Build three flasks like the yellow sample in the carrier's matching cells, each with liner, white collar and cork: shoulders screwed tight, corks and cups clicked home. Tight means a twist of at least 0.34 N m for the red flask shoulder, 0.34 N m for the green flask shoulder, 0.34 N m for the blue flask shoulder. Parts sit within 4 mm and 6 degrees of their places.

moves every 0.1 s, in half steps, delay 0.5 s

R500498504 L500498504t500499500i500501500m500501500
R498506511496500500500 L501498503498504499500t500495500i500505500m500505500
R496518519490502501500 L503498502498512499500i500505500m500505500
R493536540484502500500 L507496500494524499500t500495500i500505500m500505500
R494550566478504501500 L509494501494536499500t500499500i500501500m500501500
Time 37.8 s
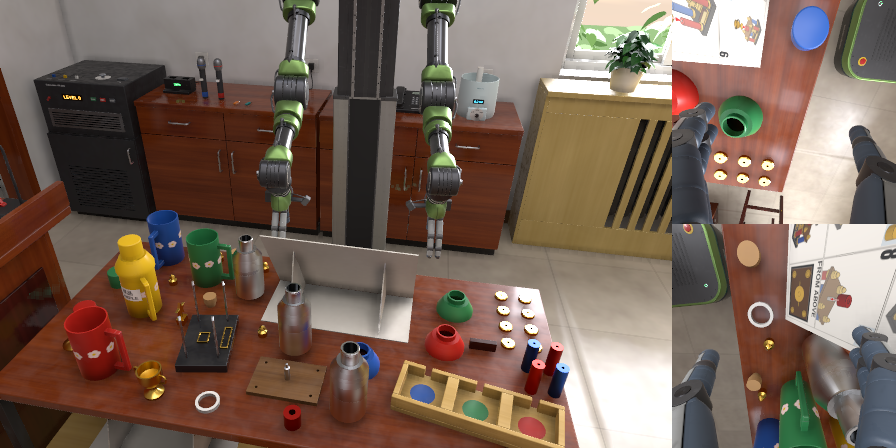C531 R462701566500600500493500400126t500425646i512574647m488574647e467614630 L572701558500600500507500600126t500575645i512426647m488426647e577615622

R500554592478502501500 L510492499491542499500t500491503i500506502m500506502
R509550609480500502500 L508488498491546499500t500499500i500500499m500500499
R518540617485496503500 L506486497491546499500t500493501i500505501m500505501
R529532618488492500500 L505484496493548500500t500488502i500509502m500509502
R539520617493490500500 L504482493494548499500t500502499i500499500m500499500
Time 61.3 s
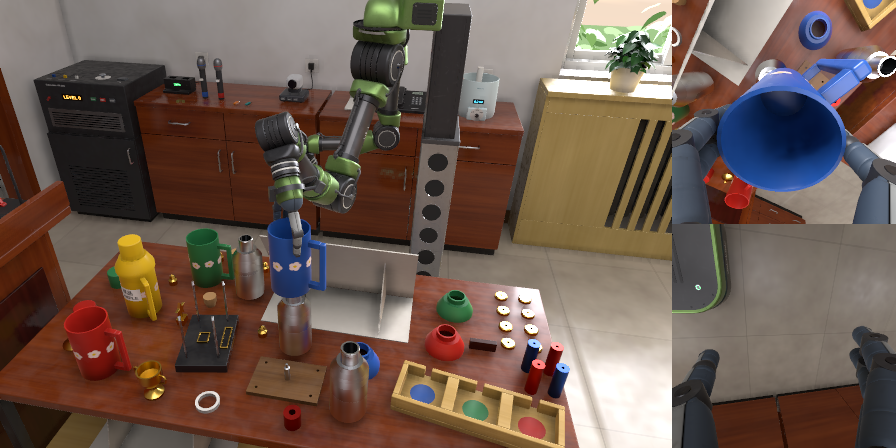C531 R471750712478598501402478503126t500425646i512574647m488574647e551679710 L478654483500600500540500408087t500552645i512448647m488448647e501659552

L609532468498452499500
L602536471498452499500
L598540474498452499500
L595544476499452497500
L589548477499452497500
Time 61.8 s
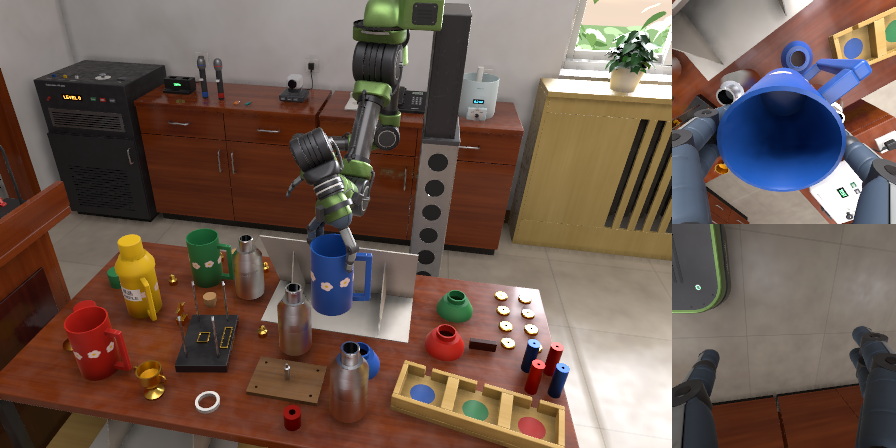C531 R470750712478598501402478503126t500425646i512574647m488574647e551679710 L502658473500600500568500427087t500552645i512448647m488448647e511659548

L584550479500452500500
L579554479500452500500
L575556478498450499500
L570558478498450499500
L567560476498452499500
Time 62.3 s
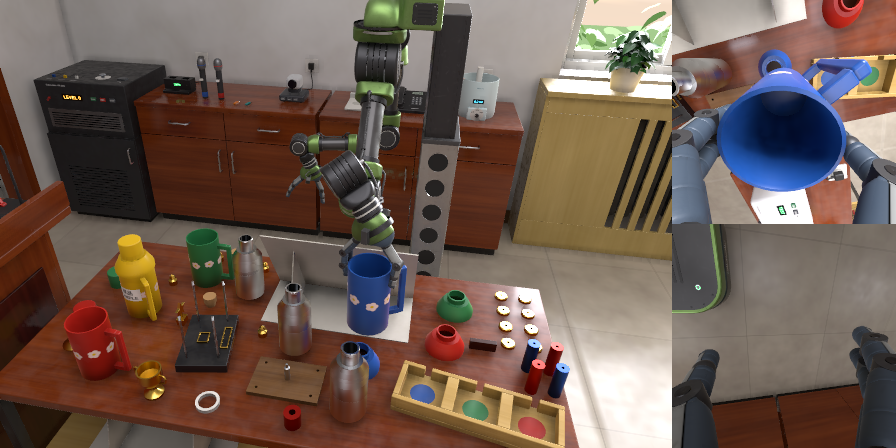C531 R471750712478598501402478503126t500425646i512574647m488574647e551679710 L522667467501600499589499454087t500552645i512448647m488448647e519660545

L565560475498452499500
L563562474498452499500
L560560472498452499500
L559560469500452500500
L556556467499454502500
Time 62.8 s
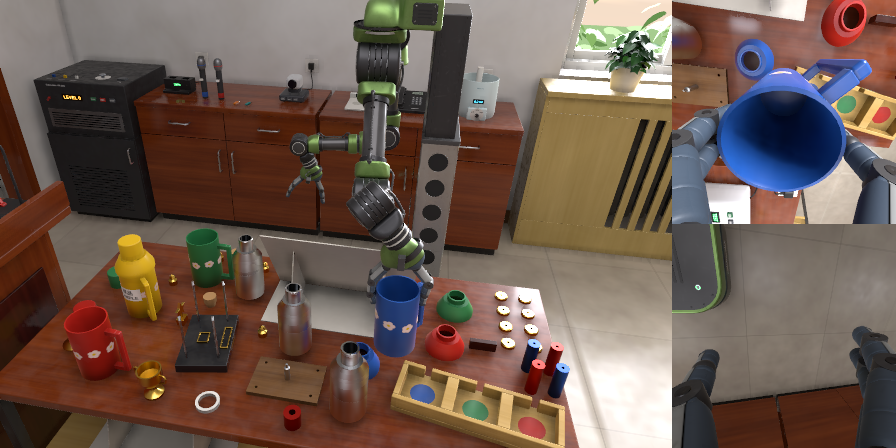C531 R471750712478598501402478503126t500425646i512574647m488574647e551679710 L538678462501600499599499487087t500552645i512448647m488448647e525658543

L548548472499462502500
L536536477497470501500
L523520488498482499500
L510508494
hold
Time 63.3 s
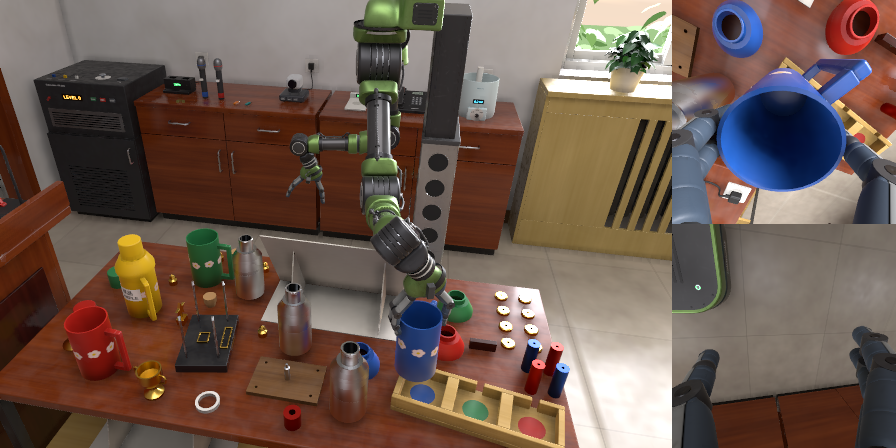C531 R471750712478598501402478503126t500425646i512574647m488574647e551679710 L550691455501600500598499521087t500552645i512448647m488448647e530654538

hold
hold
hold
hold
L501496503
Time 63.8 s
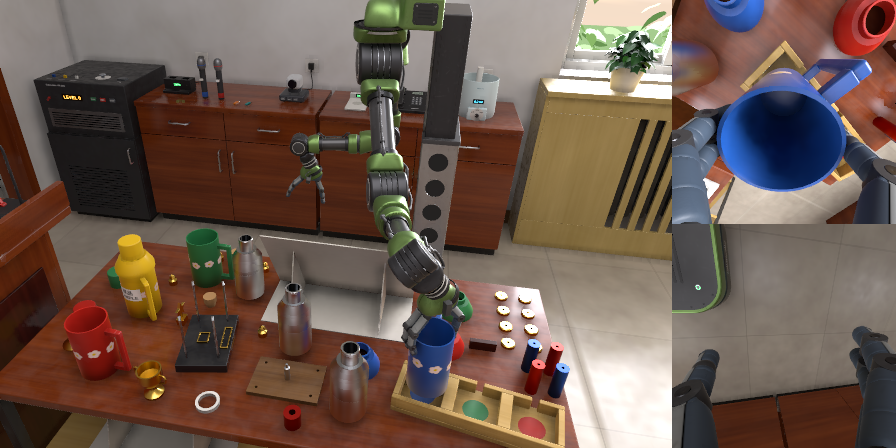C531 R471750712478598501402478503126t500425646i512574647m488574647e551679710 L556698451501600499593499537087t500552645i512448647m488448647e534648532

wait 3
L499502506501500503500
L498506511
L498512511502500504500
L499516509501500503500
L500518504
L501520503
L502516501
L502514501
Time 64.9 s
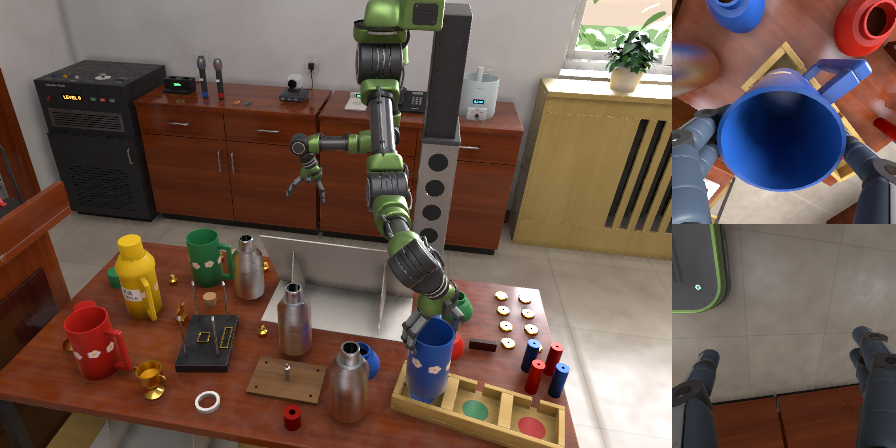C531 R471750712478598501402478503126t500425646i512574647m488574647e551679710 L555698452500600499593500537087t500552645i512448647m488448647e534648532

hold
hold
hold
hold
L501500503500502500500
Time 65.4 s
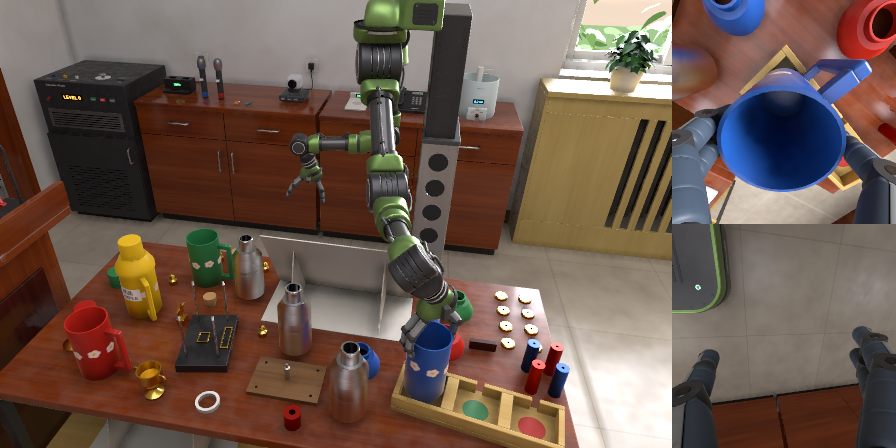C531 R471750712478598501402478503126t500425646i512574647m488574647e551679710 L555702453499600500593501537087t500552645i512448647m488448647e534649533

L501502503500504500500
L501508503
L502514501
L502520501
L502524501
L501522503
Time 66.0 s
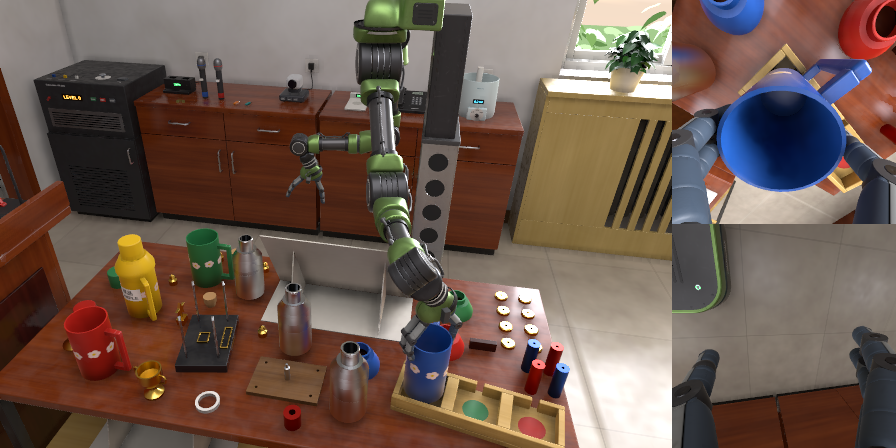C531 R471750712478598501402478503126t500425646i512574647m488574647e551679710 L555704453499600500593501536087t500552645i512448647m488448647e534649533

L501518503
L501512503
hold
hold
hold
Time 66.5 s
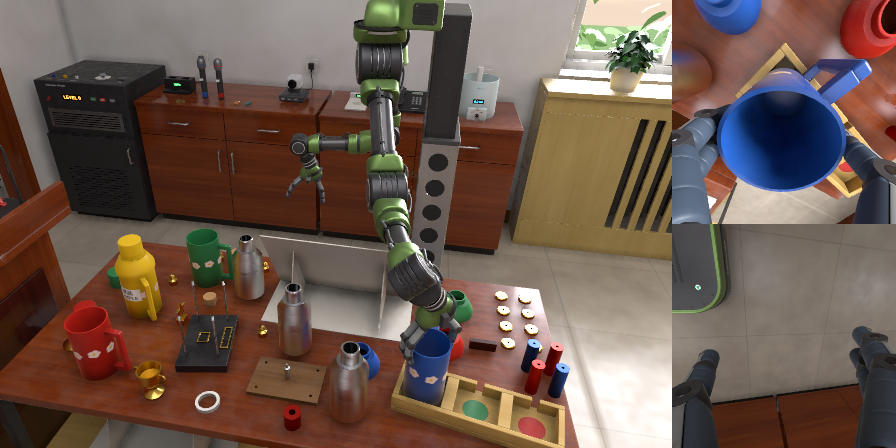C531 R471750712478598501402478503126t500425646i512574647m488574647e551679710 L555708453499600500594501535087t500552645i512448647m488448647e534649533

Lt500481500i500516500m500516500
L501498503t500500501i500500501m500500501
Lt500501500i500499500m500499500
L501490503t500502500i500497500m500497500
L501464503t500503500i500497500m500497500
L499432502500502500500t500509500i500492500m500492500
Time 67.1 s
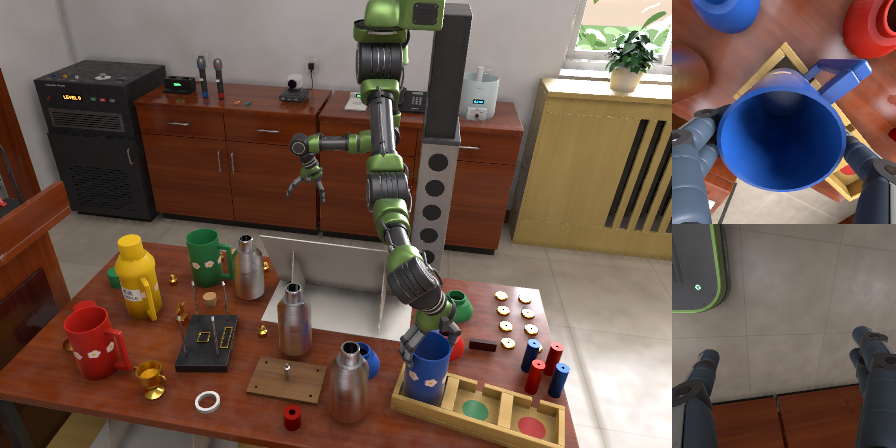C531 R471750712478598501402478503126t500425646i512574647m488574647e551679710 L555710453499600500594501535088t500552645i512447647m488447647e534649533

L490404506500512500500t500515500i500488500m500488500
L480392511500522500500t500511500i500491500m500491500
L462400522500534500500
L450416531500542500500
L439434539500546500500t500499500
L434444543500548500500
L429454547500548500500
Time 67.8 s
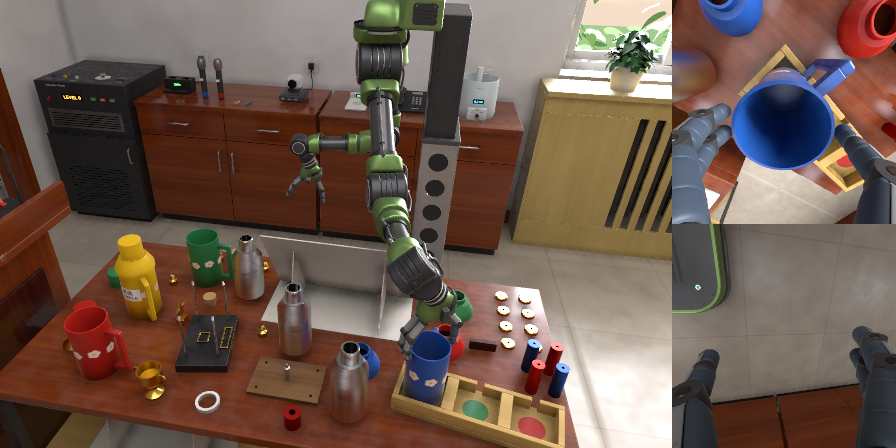C531 R471750712478598501402478503126t500425646i512574647m488574647e551679710 L555701453499600500594501534107t500563645i512438647m488438647e534650533

L427460550500548500500
L425464554501548498500
L422466555501548498500
L419470557502550501500
L417474561502548501500
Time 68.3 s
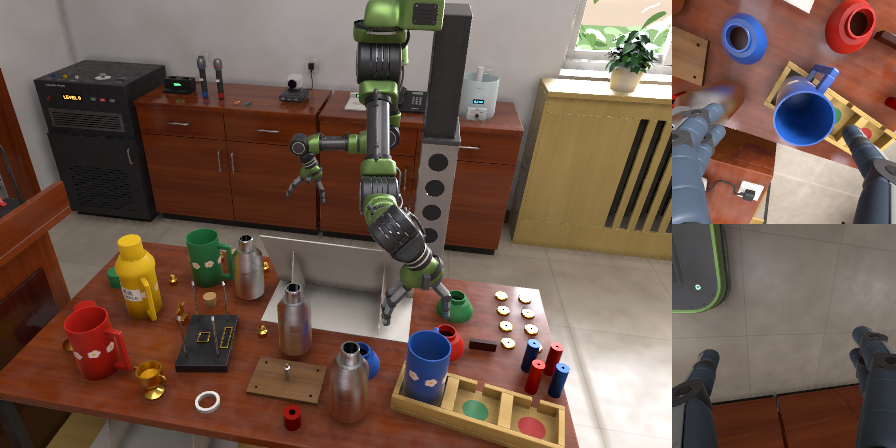C531 R471750712478598501402478503126t500425646i512574647m488574647e551679710 L545684458499600499600501507117t500568645i512434647m488434647e529656540

L413476563502548501500
L412478565500548500500
L409480565500548500500
L407482569500548500500
L405484570502548501500
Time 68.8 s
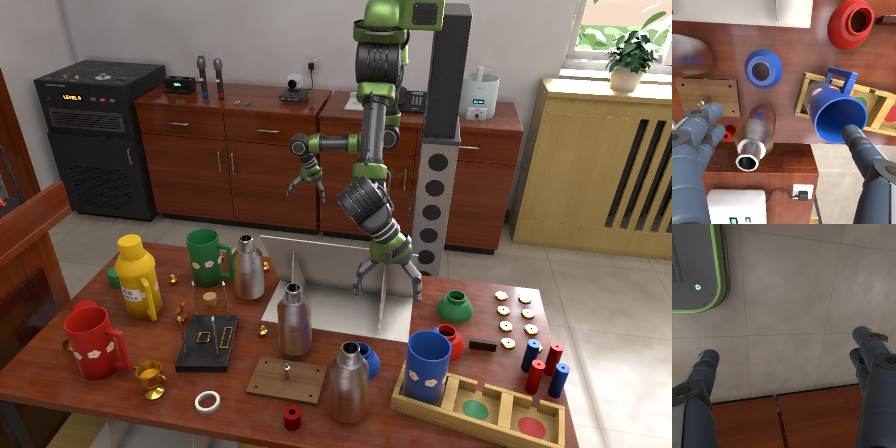C531 R471750712478598501402478503126t500425646i512574647m488574647e551679710 L529677469500600499596500473117t500567645i512433647m488433647e523663549

L402484570502550501500
L399488571502550501500
L398488573500548500500
L396490576500548500500
L393490577501548503500
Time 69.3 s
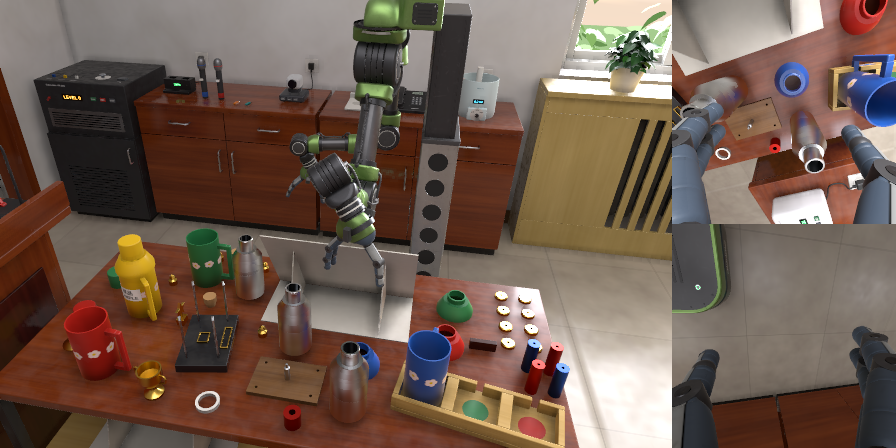C531 R470750712478598501402478503126t500425646i512574647m488574647e551679710 L510673482500600499581499442117t500567645i512433647m488433647e517668559

L392494579502548501500
L391494578502548501500
L391496578502548501500
L388498579502548501500
L388500579501548503500
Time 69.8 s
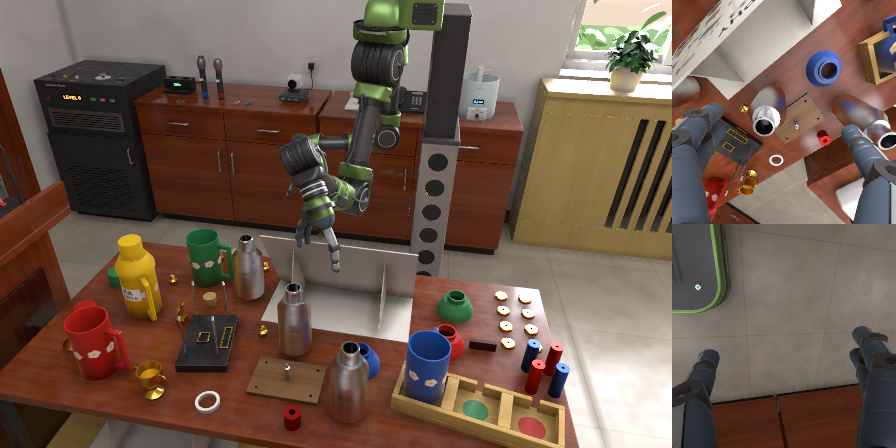C531 R470750712478598501402478503126t500425646i512574647m488574647e551679710 L489670496501600499557499418117t500567645i512433647m488433647e511671568

L388502579501550503500
L390504580501550503500
L391506578500548500500
L394508575500548500500
L398510573502548501500
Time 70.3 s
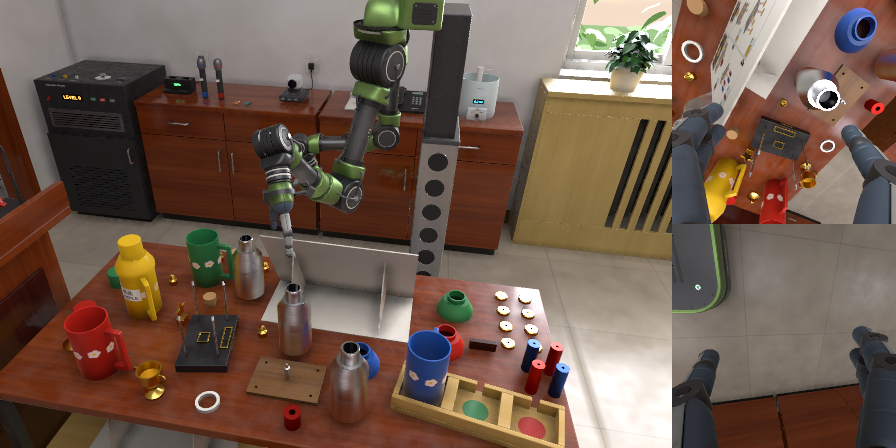C531 R470750712478598501402478503126t500425646i512574647m488574647e551679710 L467670512501600500526500403117t500567645i512433647m488433647e506672576

L404514571501548503500
L408516572501548503500
L413520570501548503500
L420522567502550501500
L425526566502550501500
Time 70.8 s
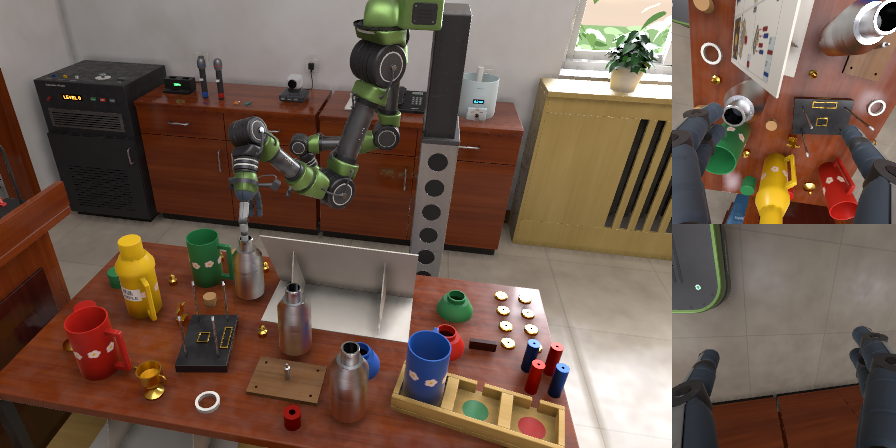C531 R470750712478598501402478503126t500425646i512574647m488574647e551679710 L444671528501600499492500400117t500567645i512433647m488433647e499671581

L430530566502548501500
L433534565501548503500
L436538563501548503500
L441542563501548503500
L444550562499548502500
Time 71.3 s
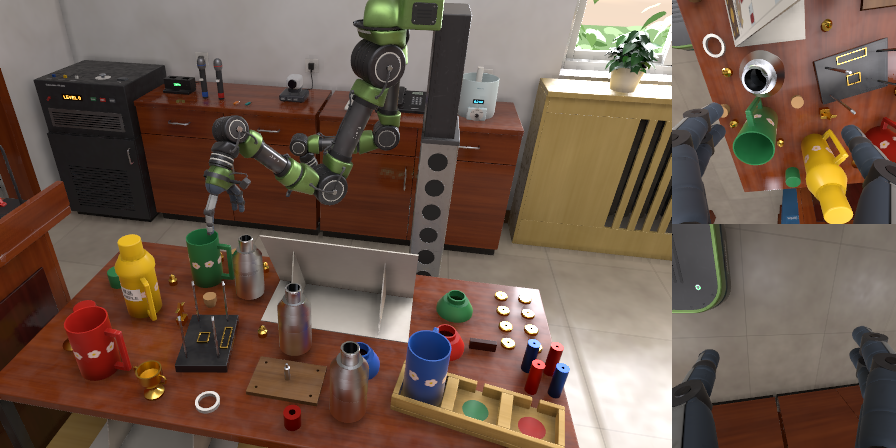C531 R470750712478598501402478503126t500425646i512574647m488574647e551679710 L425675542501600500459500409117t500567645i512433647m488433647e495671586

L446558561499548502500
L450566559499546502500
L463566548502538501500
L476560534502526501500
L489540519
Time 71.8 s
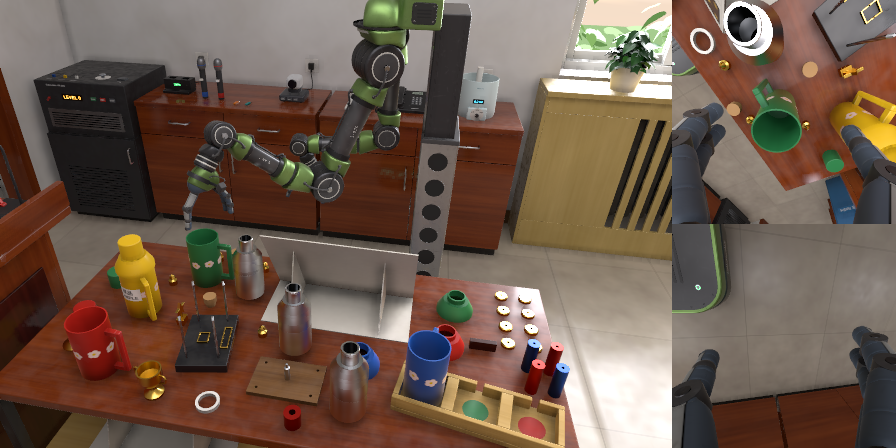C531 R470750712478598501402478503126t500425646i512574647m488574647e551679710 L410682555501600500430501428117t500567645i512433647m488433647e493670590

hold
hold
hold
hold
hold
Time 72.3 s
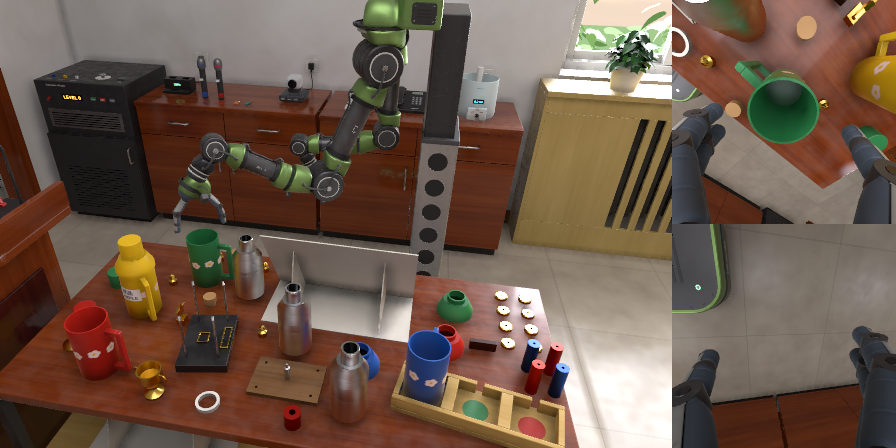C531 R470750712478598501402478503126t500425646i512574647m488574647e551679710 L401695566501600500412501452117t500567645i512433647m488433647e494671593

hold
L503498499
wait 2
L505514499t500495500i500504500m500504500
L506530497499502502500
L506560497t500495500i500504500m500504500
L504578500t500495500i500504500m500504500
L503574502t500495500i500504500m500504500
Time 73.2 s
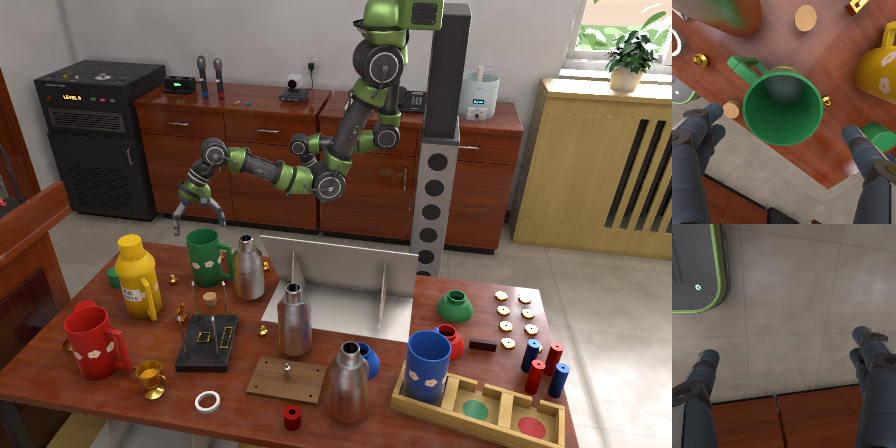C531 R470750712478598501402478503126t500425646i512574647m488574647e551679710 L400698567501600500411500454117t500567645i512433647m488433647e495671593

L503556502t500495500i500504500m500504500
L502530501t500495500i500504500m500504500
Lt500495500i500504500m500504500
Lt500495500i500504500m500504500
Lt500495500i500504500m500504500
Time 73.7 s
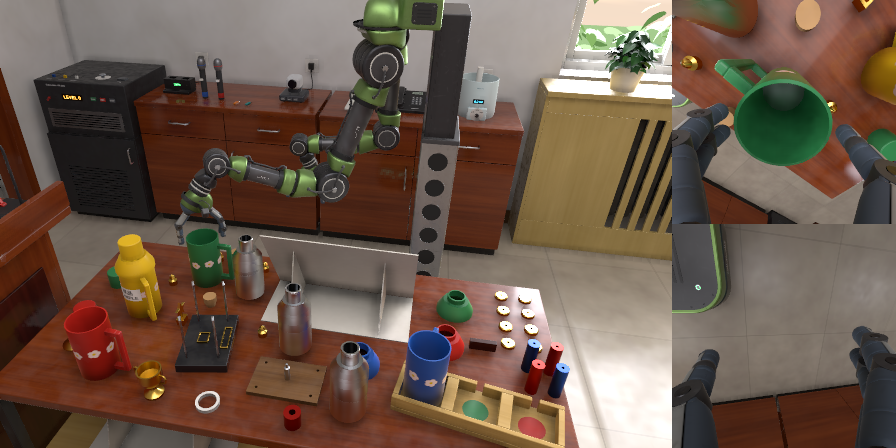C531 R471750712478598501402478503126t500425646i512574647m488574647e551679710 L401707566500600500411500454104t500560645i512439647m488439647e498673594

Lt500501500i500504500m500504500
Lt500498500i500500499m500500499
Lt500484500i500510501m500510501
L502496501t500469497i500520500m500520500
L502482501t500462494i500529499m500529499
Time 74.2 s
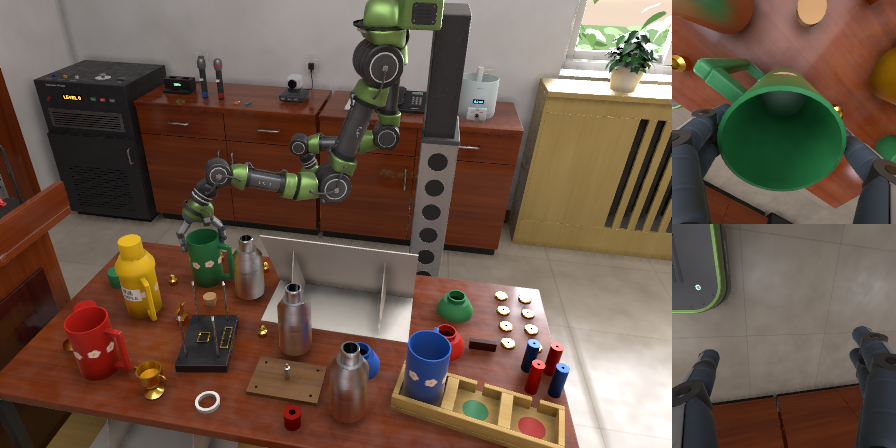C531 R470750712478598501402478503126t500425646i512574647m488574647e551679710 L401713566500600500411500455092t500554645i512446647m488446647e499673594

L502460501
L503428499t500463493i500532498m500532498
L502398497500498500500
L504376489
L505366480500494500500
L506368462500490500500
L508378442500486500500
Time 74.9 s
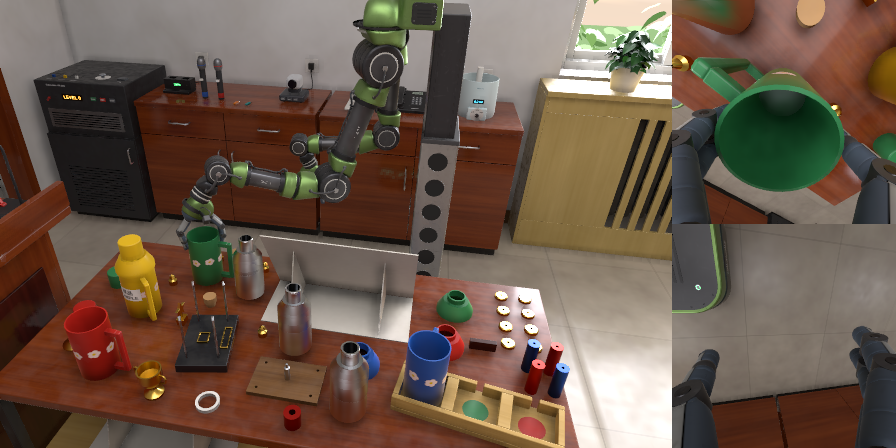C531 R470750712478598501402478503126t500425646i512574647m488574647e551679710 L401710566500600500411500455087t500549645i512445647m488446647e499673594

L511390421501482498500
L515402405501478498500
L518416393500476500500
L522426386500474500500
L525434381500474500500
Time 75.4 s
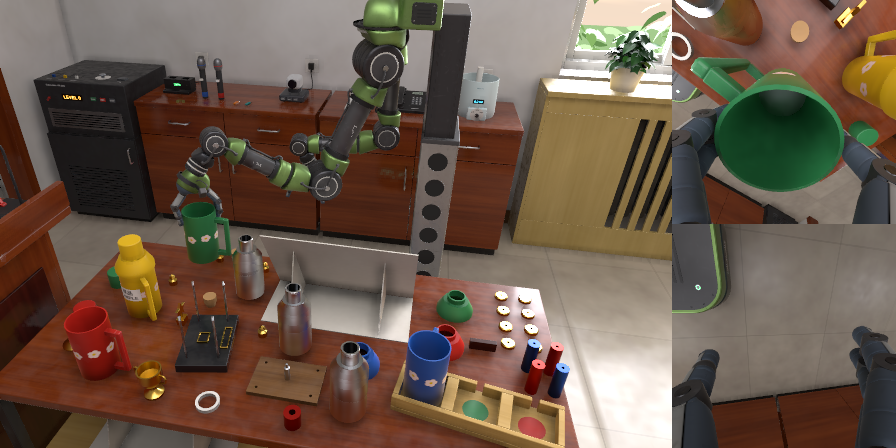C531 R470750712478598501402478503126t500425646i512574647m488574647e551679710 L401686562499600500413499451087t500549645i512445647m488446647e492670592

L528436380500472500500
L528438380498472499500
L530438383498472499500
L528444396498476499500
L525454417500480500500
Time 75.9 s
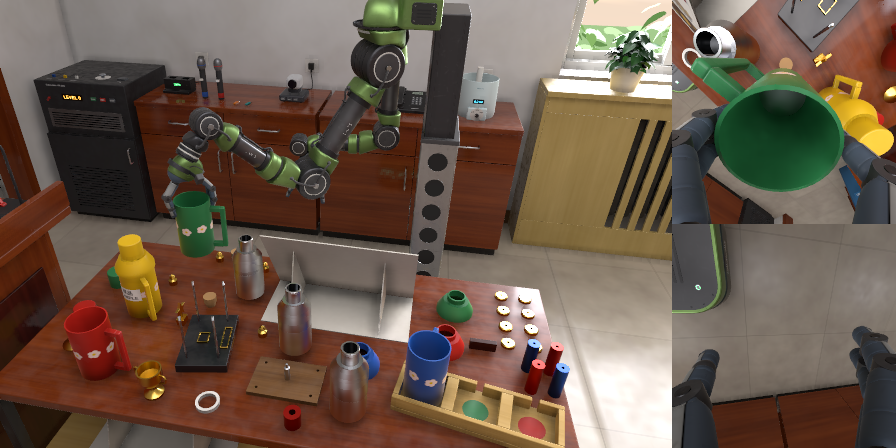C531 R470750712478598501402478503126t500425646i512574647m488574647e551679710 L404668542500600500421500438087t500549645i512445647m488446647e483664582

L519468444
L512480470499492502500
hold
hold
L502498504498500499500
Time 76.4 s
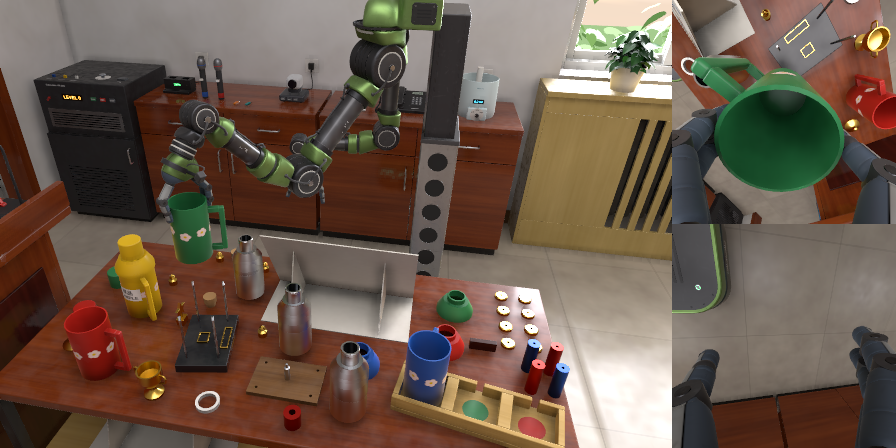C531 R470750712478598501402478503126t500425646i512574647m488574647e551679710 L409656518500600500434500424087t500549645i512445647m488446647e477655568

L502498504
hold
B500500501
B496498510
B489495527
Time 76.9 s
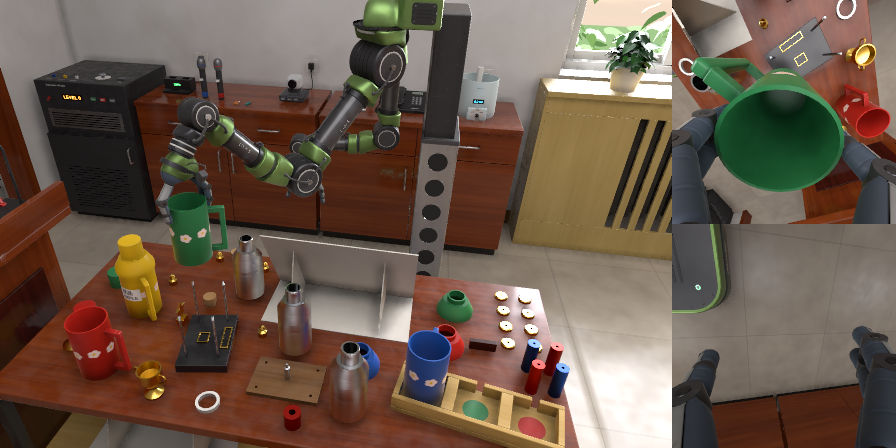C531 R470750712478598501402478503126t500425646i512574647m488574647e551679710 L410653512499600500438500421087t500549645i512445647m488446647e476653564

B481492546
B475489559
B473488564
B474488561
B479491550
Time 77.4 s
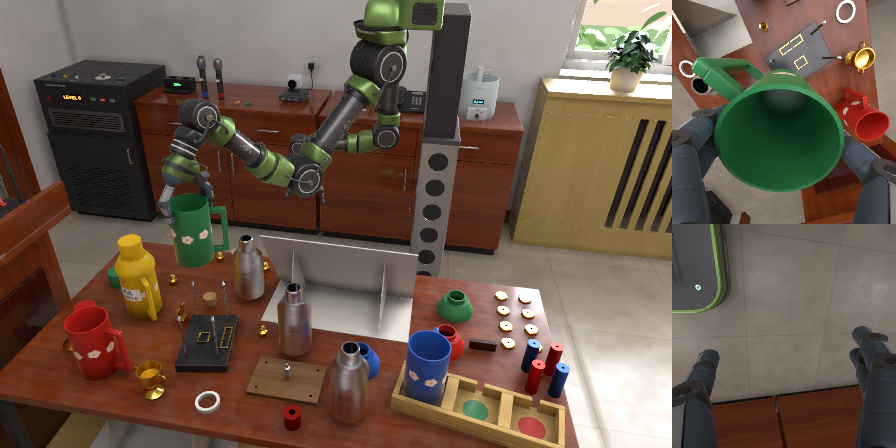C531 R470750711479598501402479502126t500425646i512574647m488574647e551679710 L413654510500600500439500421087t500549645i512445647m488446647e477653564

B486494534
B494497517
B494499515
B487499528
B478497547
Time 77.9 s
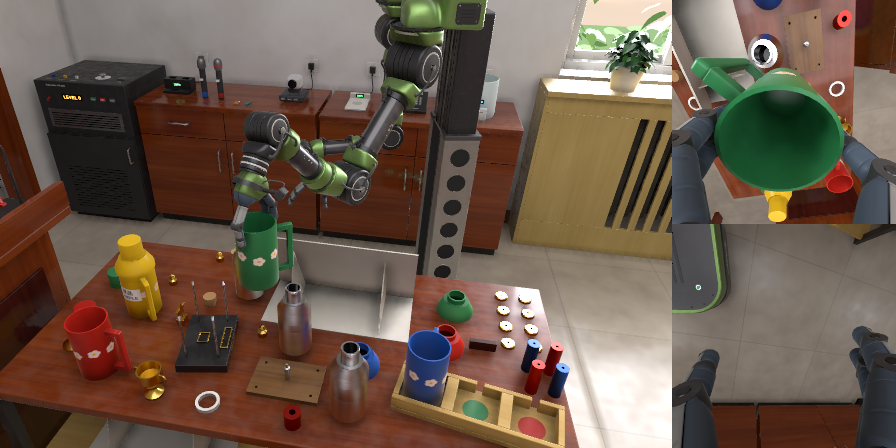C531 R474749696478598496404478482126t500425646i512574647m488574647e552679711 L460653487500600500457500410087t500549645i512445647m488446647e508653553

B473495559
B470495564
B472496560
B477497548
B487498530
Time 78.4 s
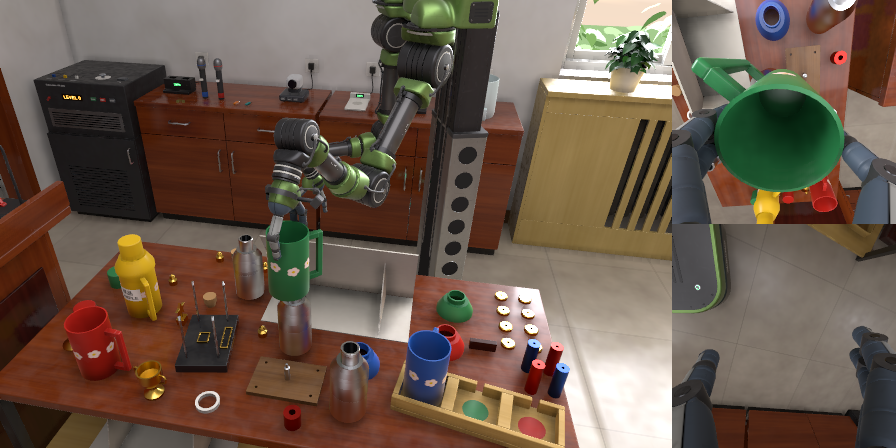C531 R474751688480598494406479473126t500425646i512574647m488574647e552679711 L478654479501600500465500406087t500549645i512445647m488446647e524652550

hold
hold
hold
hold
hold
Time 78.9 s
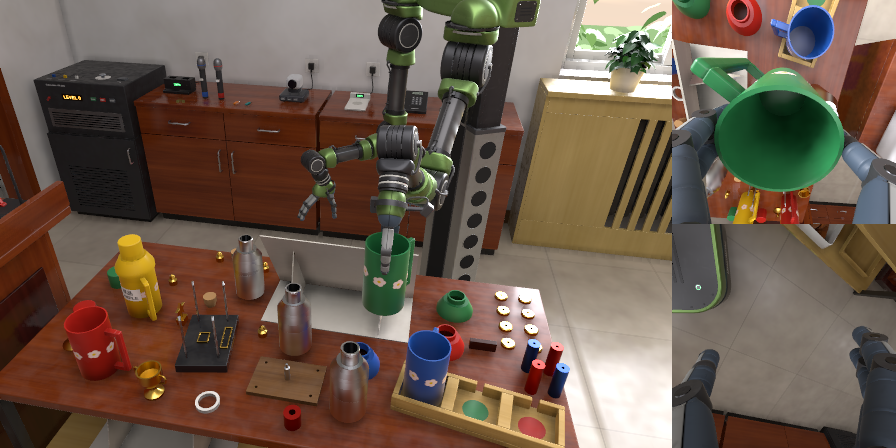C531 R485749672480598490413478455126t500425646i512574647m488574647e556679709 L532653468500600500484500401087t500549645i512445647m488446647e560653545

hold
hold
hold
hold
hold
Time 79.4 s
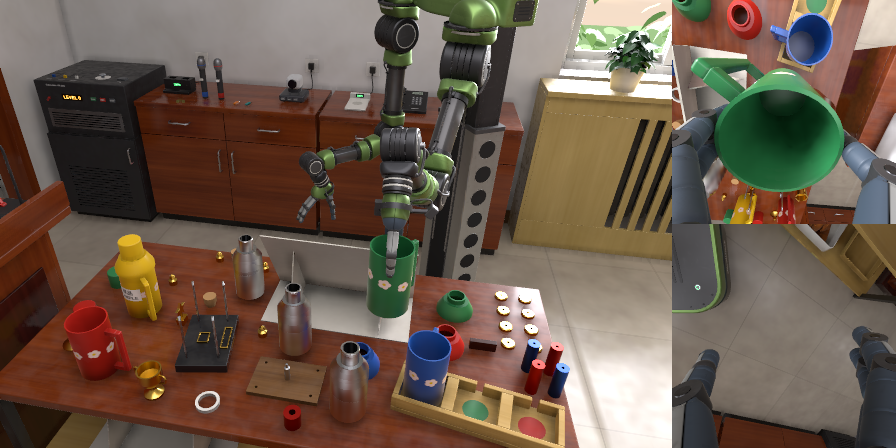C531 R484750670481598490414479454126t500425646i512574647m488574647e555679709 L532654467500600500485500401087t500549645i512445647m488446647e563653545

hold
hold
L528500491500494500500
L553504475500488500500
L586510459500480500500
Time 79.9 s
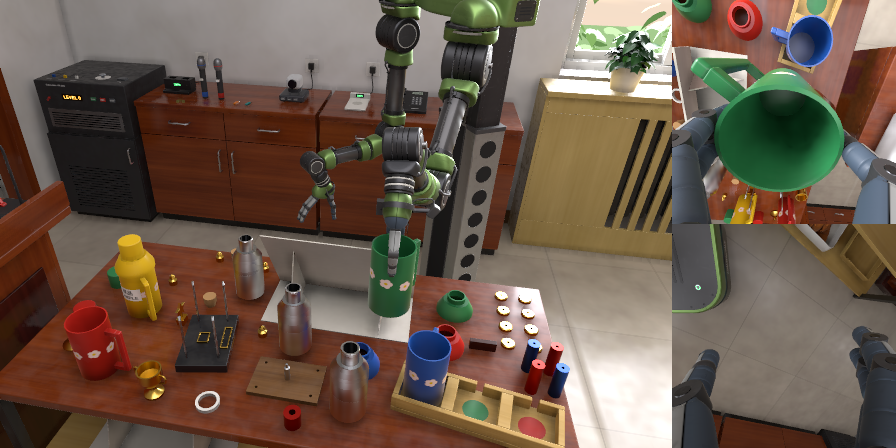C531 R485750671481598490414479454126t500425646i512574647m488574647e555679709 L532653468500600500485500401087t500549645i512445647m488446647e564653545

L606512448500476500500
L618512443500474500500
L622512441500472500500
L621512443498472499500
L621516443498472499500
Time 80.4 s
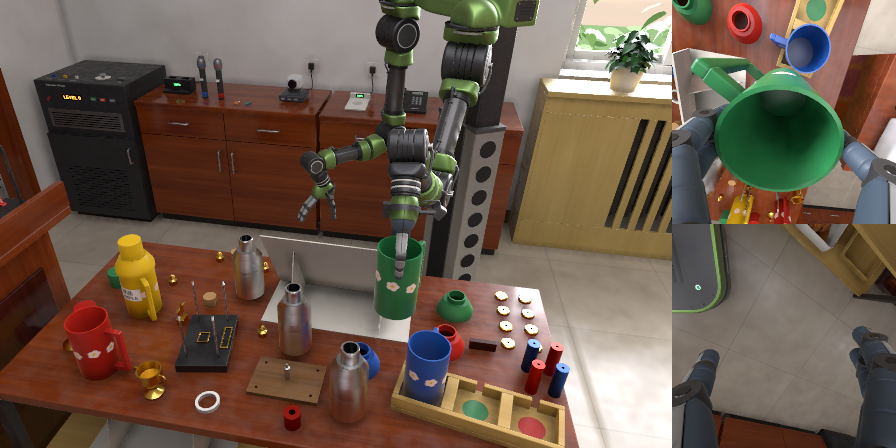C531 R485750671481598490414478454126t500425646i512574647m488574647e556679709 L537654465500600500489500401087t500549645i512445647m488446647e565653545

L618526443498472499500
L613542448498474499500
L600564454498478499500
L585584461498482499500
L562606473497486501500
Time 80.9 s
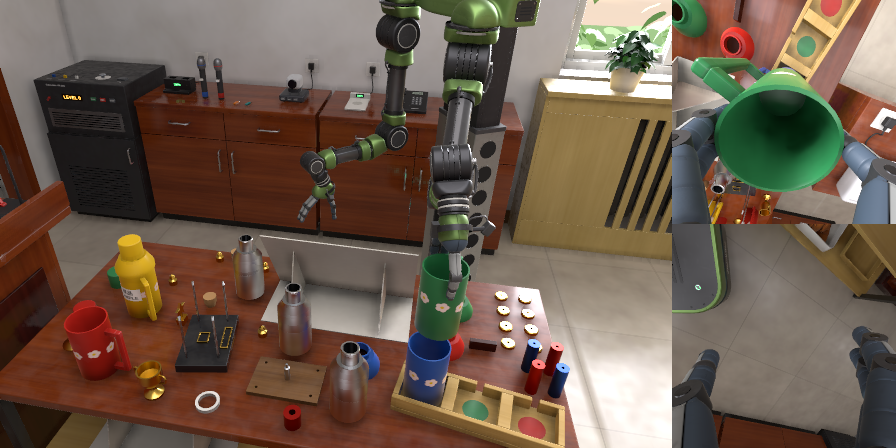C531 R485750671481598490414478454126t500425646i512574647m488574647e556679709 L560657453500600500508500400087t500549645i512445647m488446647e575651540

L539620483497490501500
L522628494
L509624501
L502606504
L501578503
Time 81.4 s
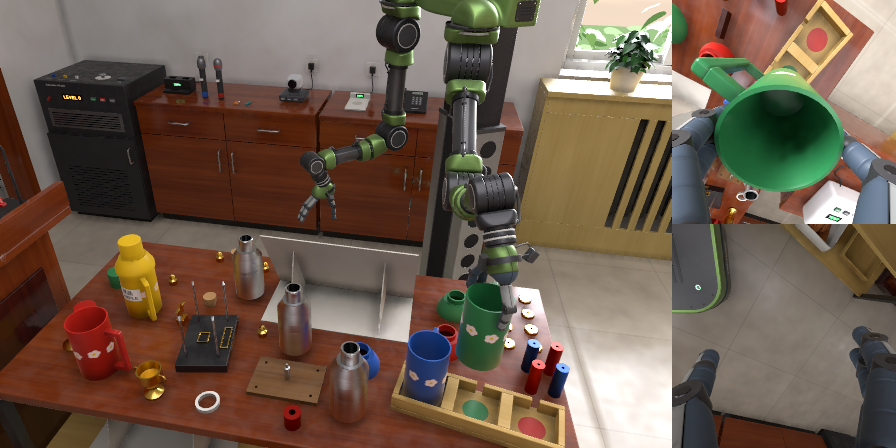C531 R485750671481598490414478454126t500425646i512574647m488574647e555679709 L581669442500600500524500403087t500549645i512445647m488446647e584650537

L501544503500500500500
L501518503
hold
hold
hold
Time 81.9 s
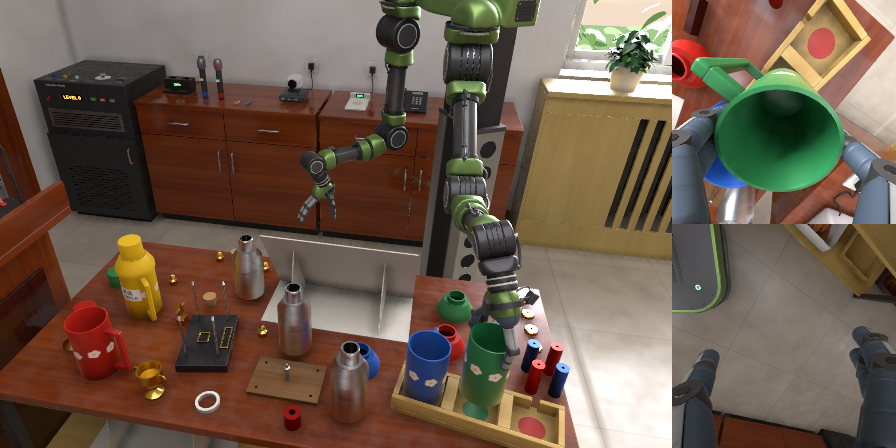C531 R485750671481598490414478454126t500425646i512574647m488574647e555679709 L585694440500600499527499404087t500549645i512445647m488446647e587655542

hold
hold
hold
L500496504
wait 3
L501506503
L502516501503500499500
L502524501
L502522501
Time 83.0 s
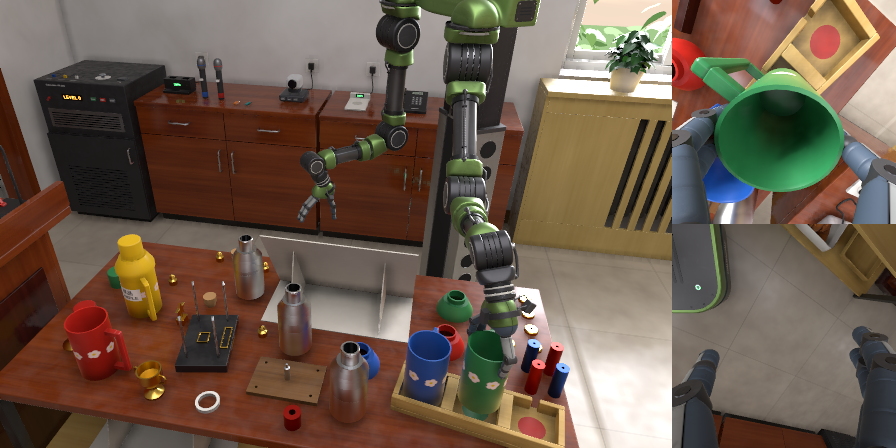C531 R485750671481598490414478454126t500425646i512574647m488574647e555679709 L584698441500600499527499404087t500549645i512445647m488446647e587656543

L501518503
L501512503
hold
L501502503
hold
hold
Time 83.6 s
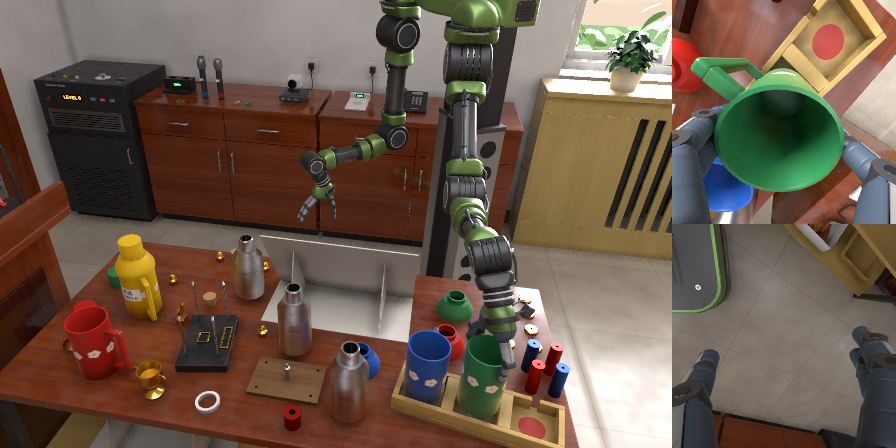C531 R485750671481598490414478454126t500425646i512574647m488574647e555679709 L585702440500600501527501404087t500549645i512445647m488446647e587656543

hold
L501498503
L501500503
L501508503
L501514503
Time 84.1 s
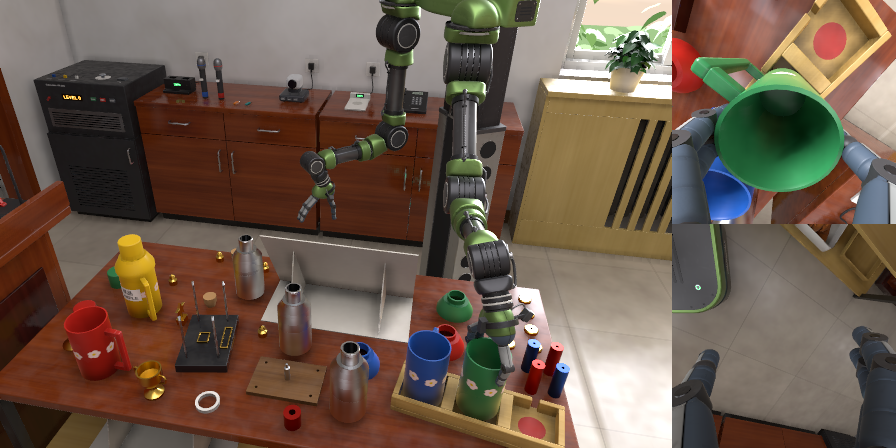C531 R485750671481598490414478454126t500425646i512574647m488574647e555679709 L584704440500600501527501404087t500549645i512445647m488446647e587656543

L501520503
L502522504
L502522504
L502518504
L501510503
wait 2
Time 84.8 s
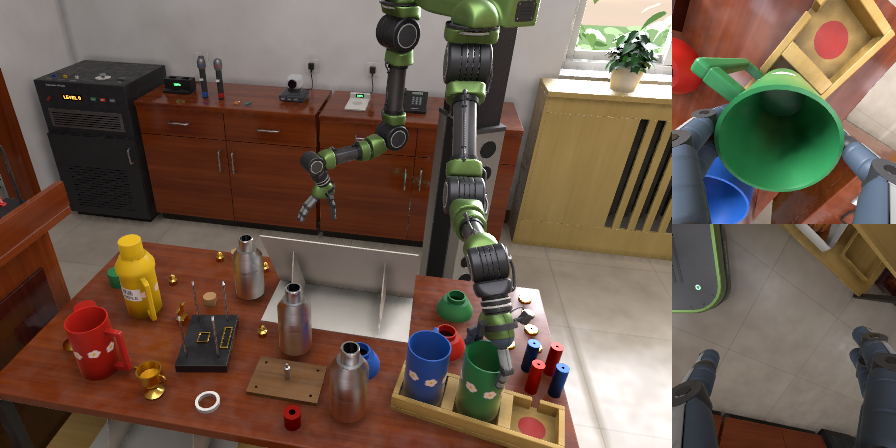C531 R485750671481598490414478454126t500425646i512574647m488574647e555679709 L584706440500600501527500404087t500549645i512445647m488446647e587656543

hold
Lt500481499i500517501m500516501
Lt500501500i500500501m500500501
L502496501t500502500i500499500m500499500
L501490503t500503500i500498500m500498500
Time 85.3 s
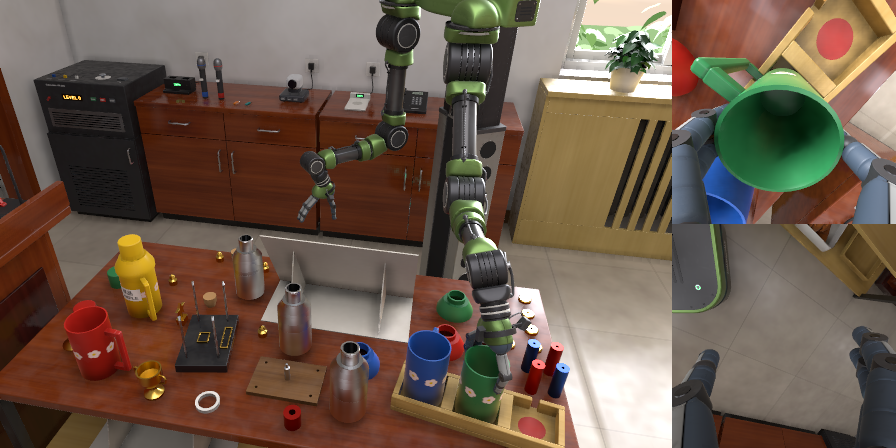C531 R485750671481598490414478454126t500425646i512574647m488574647e555679709 L584710440500600501527501404087t500549645i512445646m488446646e587656543

L502470501t500503500i500497500m500497500
L501446503t500511500i500492500m500492500
L493418500t500516500i500487500m500487500
L480404498t500513501i500491500m500491500
L449420492500496500500i500498500m500498500
L418446485500492500500t500501500
L397474482500490500500
L394486480499490502500
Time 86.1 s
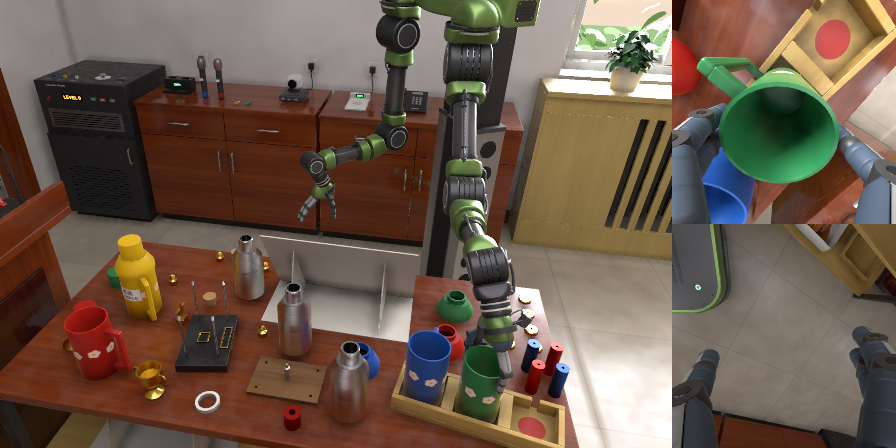C531 R485750671481598490414478454126t500425646i512574647m488574647e555679709 L584706440501600501527501404098t500555645i512440647m488440647e587656543

L412492484499492502500
L435494488499494502500
L464494495
hold
hold
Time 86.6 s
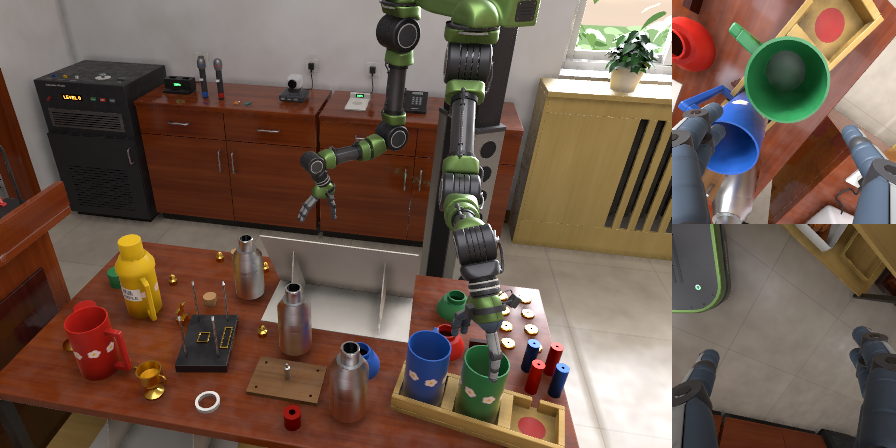C531 R485750671481598490414478454126t500425646i512574647m488574647e555679709 L573693438500600500531500405117t500568645i512433647m488434647e581652539

hold
hold
B501499500
B504497500
B509495500
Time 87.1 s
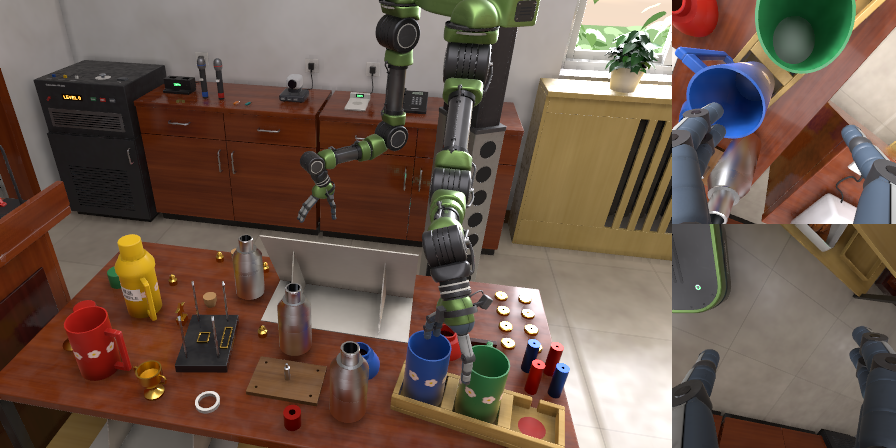C531 R485750671481598490414478454126t500425646i512574647m488574647e556679709 L560692436500600500534500406117t500567645i512434647m488434647e575647536

B515492500
B520488500
B525485501
B530482501
B535480501
B539477500
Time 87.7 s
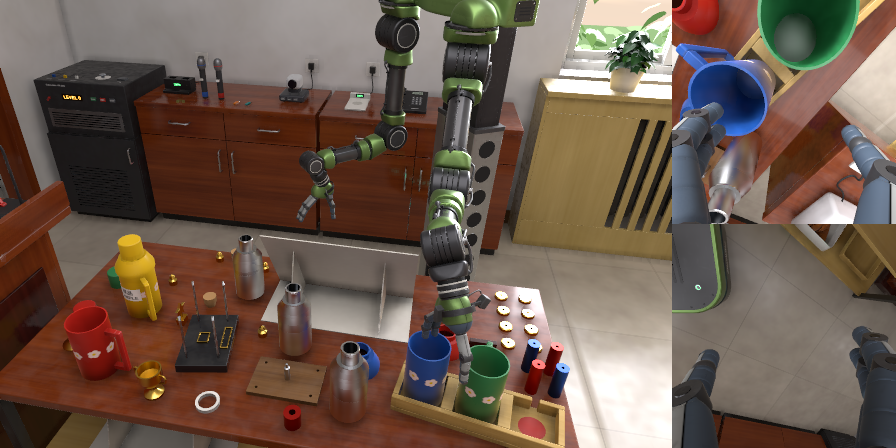C531 R483750671481598490414478454126t500425646i512574647m488574647e554679709 L559692436499600500534500406117t500567645i512434647m488434647e573647536

B543474500
L499498502 B547472500
B551470501
B554468501
B557466501
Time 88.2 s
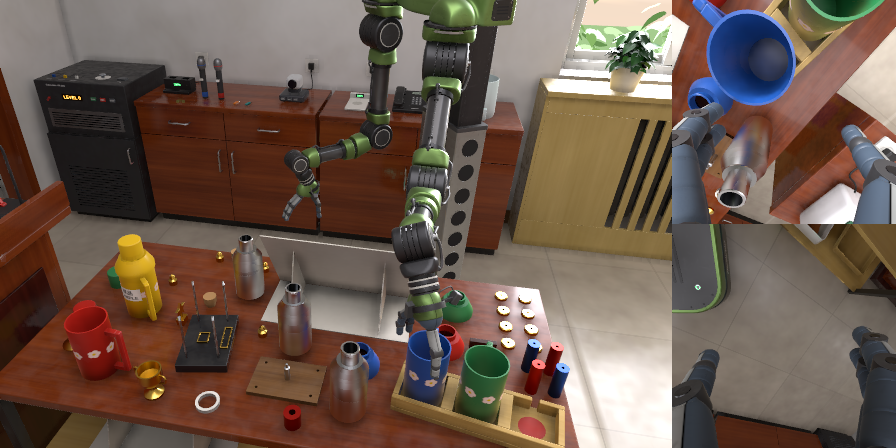C531 R468750674481598490414478454126t500425646i512574647m488574647e538679712 L544692439500600500535500406117t500567645i512434647m488434647e558647539

B560465501
B562463501
B564462501
B566461501
B567461501
